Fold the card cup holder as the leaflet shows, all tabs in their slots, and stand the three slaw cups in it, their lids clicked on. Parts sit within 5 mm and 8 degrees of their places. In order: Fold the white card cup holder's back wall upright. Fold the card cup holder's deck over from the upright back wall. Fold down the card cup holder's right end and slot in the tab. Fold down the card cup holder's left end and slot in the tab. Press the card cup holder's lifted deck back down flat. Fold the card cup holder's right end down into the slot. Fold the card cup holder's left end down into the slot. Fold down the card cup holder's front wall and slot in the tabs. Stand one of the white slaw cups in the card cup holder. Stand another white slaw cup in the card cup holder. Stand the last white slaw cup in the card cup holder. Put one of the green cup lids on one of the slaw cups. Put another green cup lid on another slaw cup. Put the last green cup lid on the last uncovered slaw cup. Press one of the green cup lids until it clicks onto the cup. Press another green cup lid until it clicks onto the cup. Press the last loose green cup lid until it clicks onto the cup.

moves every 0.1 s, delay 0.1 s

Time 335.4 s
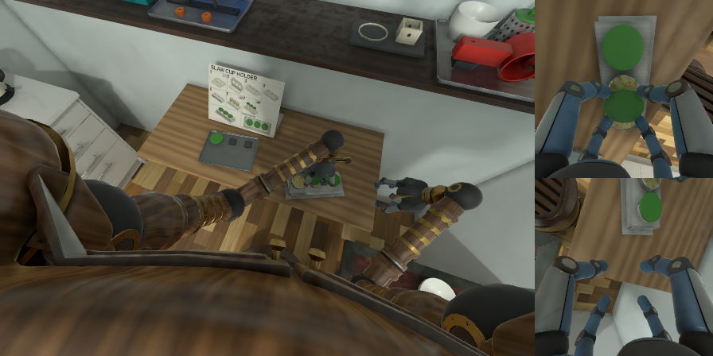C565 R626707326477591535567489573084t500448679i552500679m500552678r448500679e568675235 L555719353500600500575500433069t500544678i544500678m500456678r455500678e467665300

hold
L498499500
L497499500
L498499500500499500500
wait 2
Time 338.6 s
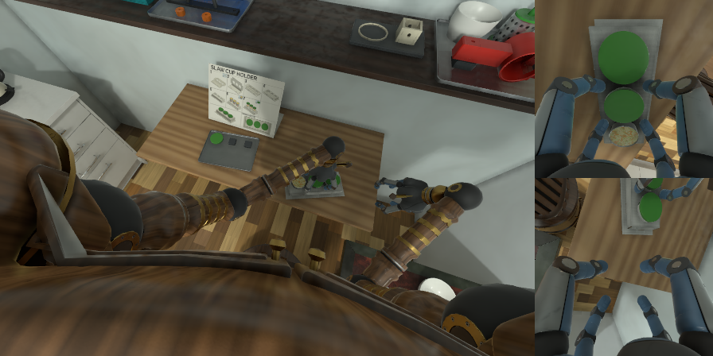C565 R626707326477591535567489573084t500448679i552500679m500552678r448500679e568675235 L558729353500600500575500434097t500558678i558501678m500442679r441500678e469664300

L498484500
L493472502
L478472511
L461480520
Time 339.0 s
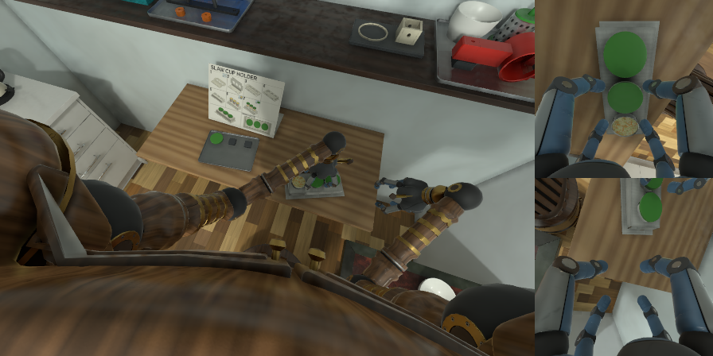C565 R626707326477591535567489573084t500448679i552500679m500552678r448500679e568675235 L554720355500600500575500434097t500558678i558501678m500442679r441500679e467665300

L450490526e478504499
L445497528
L444499530
L445499529
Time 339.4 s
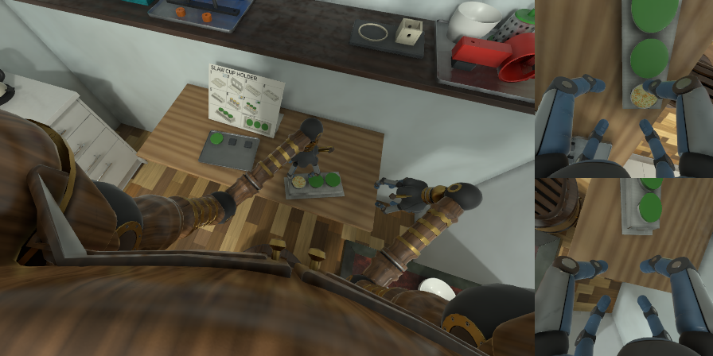C565 R626707326477591535567489573084t500448679i552500679m500552678r448500679e569675234 L529717369501600500575499434097t500558678i558501678m500442679r441500679e457668297

L446499528
L445500529
L445500529
L445499529500500501500
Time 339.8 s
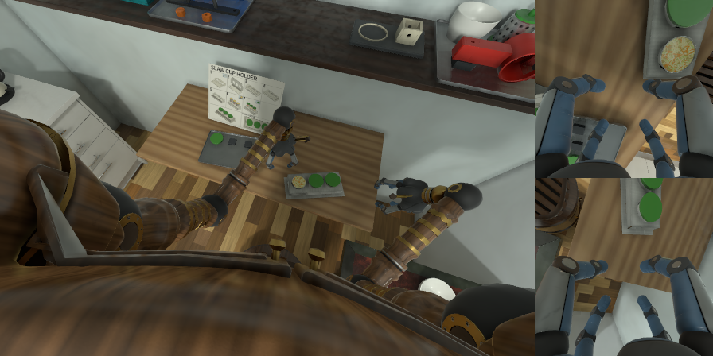C565 R626707326477591535567489573084t500448679i552500679m500552678r448500679e568675235 L508717380501600500575499434097t500558678i558501678m500442679r441500679e451669296

L446499529
L446499529e484497511
L446499528e483496513
L445499528
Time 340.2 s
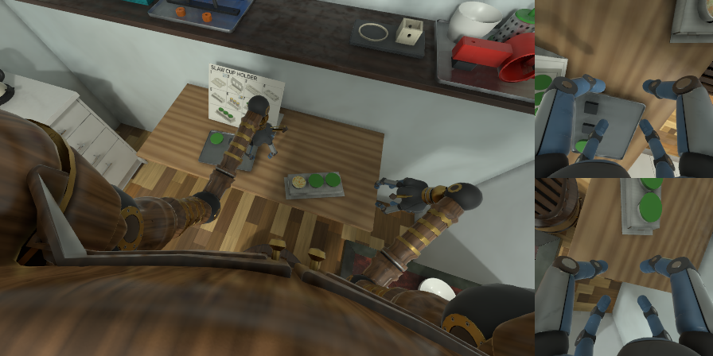C565 R626707326477591535567489573084t500448679i552500679m500552678r448500679e569675234 L485717393500600500575500434097t500558678i558501678m500442679r441500679e444668300

L446499528
L446499528
L447499528
L446499529
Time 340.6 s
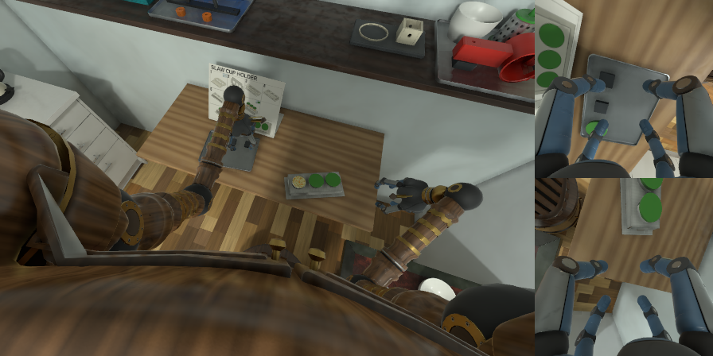C565 R626707326477591535567489573084t500448679i552500679m500552678r448500679e569675234 L461717406500600499575499434097t500558678i558501678m500442679r441500679e438665306

L446499528
L447499528e479485523
L448501528
L450505526
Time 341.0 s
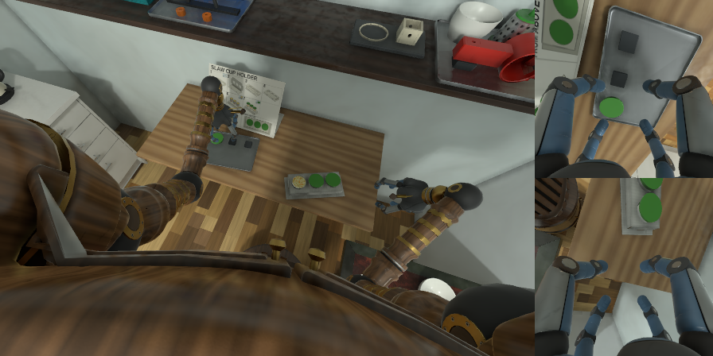C565 R626707326477591535567489573084t500448679i552500679m500552678r448500679e569675234 L438718418500600499575499434097t500558678i558501678m500442679r441500679e429658316

L465518518
L481529509
L493530502
L499523499
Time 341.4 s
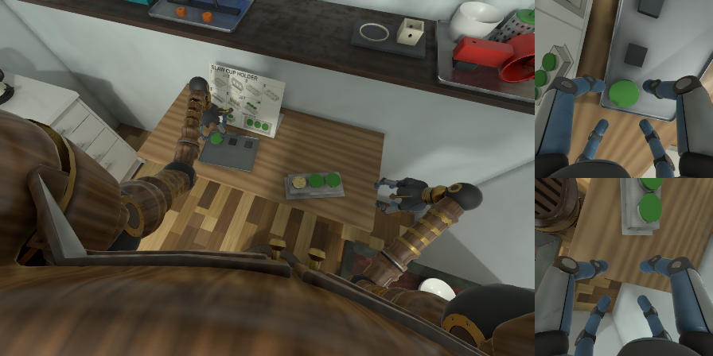C565 R626707325477591535567489573084t500448679i552500679m500552678r448500679e569675234 L427728424500600499575499434097t500558678i558501678m500441679r441500679e426655320

L502512498
L501503498
hold
hold
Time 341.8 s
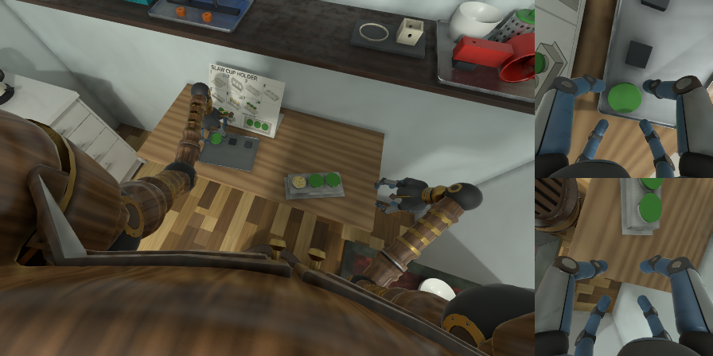C565 R626707325477591535567489573084t500448679i552500679m500552678r448500679e569675234 L427732424500600500575500434097t500558678i558501678m500441679r441500679e427655320

hold
hold
L502499499
hold
hold
